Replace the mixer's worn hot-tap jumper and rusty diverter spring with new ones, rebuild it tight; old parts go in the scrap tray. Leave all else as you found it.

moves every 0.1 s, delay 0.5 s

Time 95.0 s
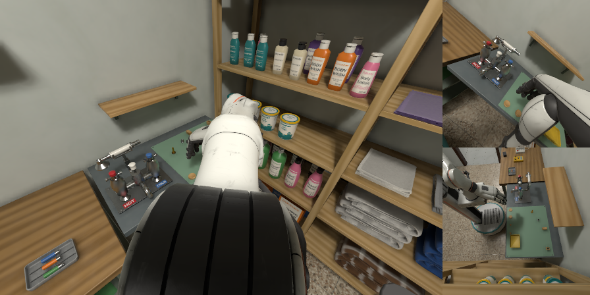C539 R485622379500600500423500564136t521485675i530648677m506649678r482650673l460647646e499535263 E449539

hold
R500502500
R500508500e500508500
R500516500e500517500
R500522500e500522500
R500526500e500521501
R500524500e500521500
R500520500e500521499
R500520499e500521499
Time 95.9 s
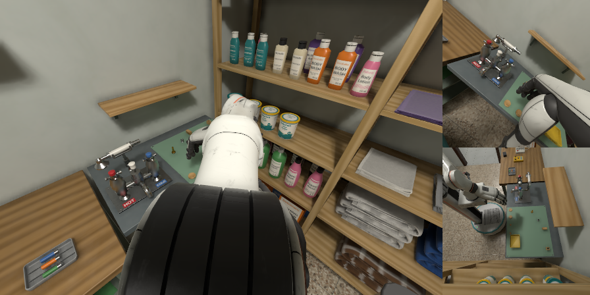C539 R485623379500600500423500564136t521485675i530648677m506649678r482650673l460647646e499535263 E449539

R500521499e500521499
R500519500e500521500
R500517500e500521499
R500513500e500519498
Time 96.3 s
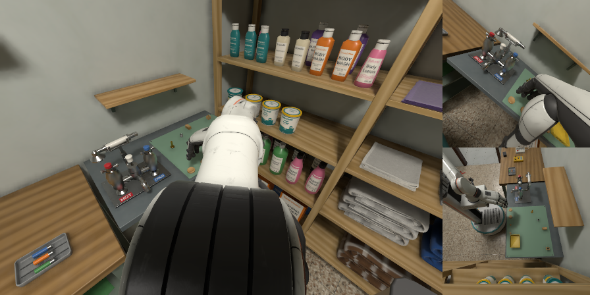C539 R485624379500600500423500564136t521485675i530648677m506649678r482650673l460647646e499535263 E449539

hold
hold
hold
hold
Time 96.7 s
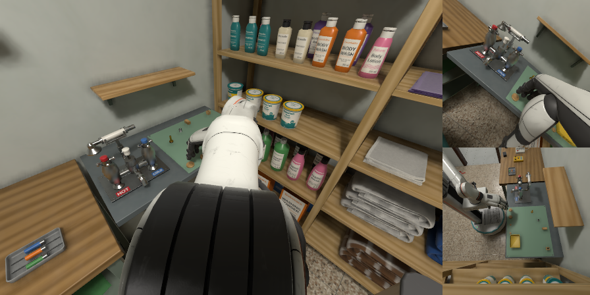C539 R485624379500600500423500564136t521485675i530648677m506649678r482650673l460647646e499535263 E449539

hold
hold
Ri501500500r500497501
Ri502500500m501500500r500465500l501486506
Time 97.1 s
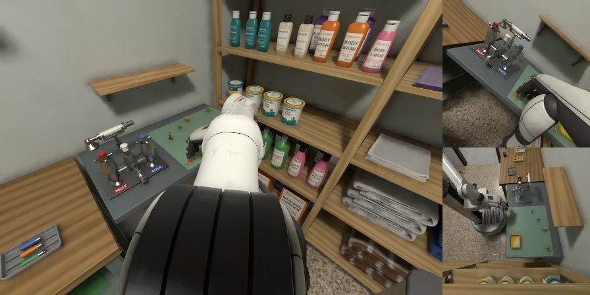C539 R485622379500600500423500564136t521485675i530648677m506649678r482650673l460647646e499535263 E449539

Ri503500500m502500500r501423476l505444506
Rm503500500r503419439l510414476
Rr503449431l508430440
Rr502485453l504468439
Rr501498483l501496468
Ri501500500l501500492
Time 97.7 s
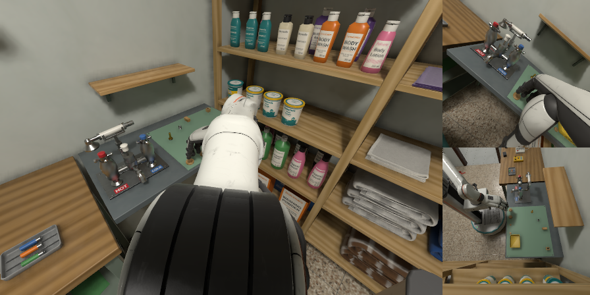C539 R485623379500600500423500564136t521485675i532648677m507649678r482607670l462624654e499535263 E449539

R499499500t500503501i501494501m500497500r500501494l501501494
R494495500500502500500t500509501i500488501m500491500
R486489500500505500500t500511501i500486500m500488500
R474481501500508500500t500511500i500489500m500488500
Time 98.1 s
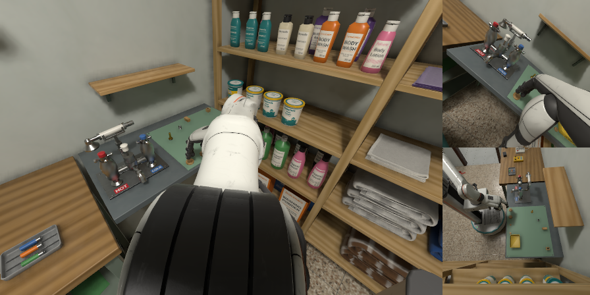C539 R485622379500600500423500564136t521484675i533648677m509649678r485556600l469554591e499535263 E449539

R464474502500511500500t500511500i500489500m500488500
R458470502501513500500t500512500i500487500m500488500
R455468502501514500500t500513500i500488500m500488500
R453468501501514501500t500512500i500488500m500488500
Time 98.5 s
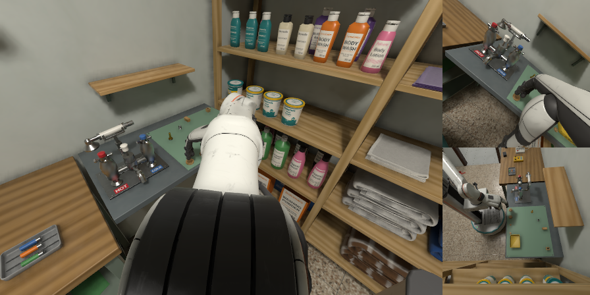C539 R482620379500600500425500566124t521493677i533636678m509641678r486557594l470555585e500536261 E449539

R452469502501515501500t500511500i500488500m500488500
R453471502501515501500t500510500i500488500m500488500
R452471502500515501500t500510500i500488500m500488500
R453473501500514501500t500510500i500488500m500488500
